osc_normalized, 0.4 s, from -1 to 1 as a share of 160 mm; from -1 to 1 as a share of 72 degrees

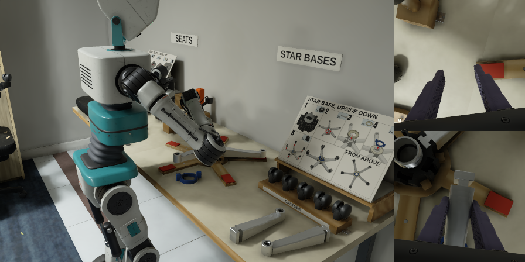R 388 -154 124, 38 1 -92, 6 -100 1, 36. L 382 270 136, 14 10 -99, 43 -90 -3, 52. Base. Camera -334 -1238 692, 49 80 -35, 86 -51 1

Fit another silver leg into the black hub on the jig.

[-0.010, 0.550, -0.072, 0.000, 0.000, 0.000, 0.58, -0.137, 0.700, -0.005, 0.035, -0.012, 0.266, 0.19, 0.000, 0.000, 0.000]
